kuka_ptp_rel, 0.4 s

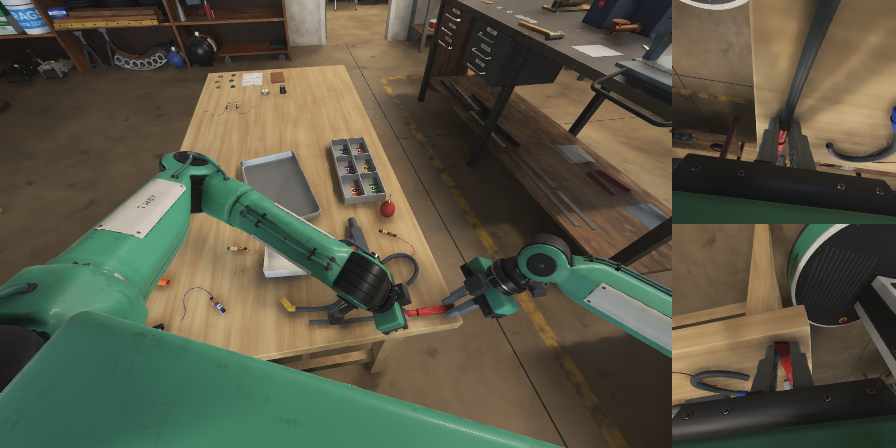R joints 50 58 -69 121 90 -71 -57, 416 -173 746, -19 47 -86, -93 -37 0, 16. L joints 74 22 -104 127 44 -62 47, 374 -67 746, 19 -46 -87, 93 37 0, 12. Torso joints 528. Base. Head 14 50. Camera 129 18 1314, 62 16 -77, 24 -97 0

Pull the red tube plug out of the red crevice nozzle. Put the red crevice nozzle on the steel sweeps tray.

R: PTP_REL {A1 0.03, A2 -0.01, A3 0.03, A4 -0.08, A5 0.06, A6 -0.05, A7 -0.07}
R: GRIP(0.4)
L: PTP_REL {A1 -0.17, A2 0.69, A3 -0.15, A4 0.55, A5 -0.41, A6 0.12, A7 -0.06}
L: GRIP(0.0)
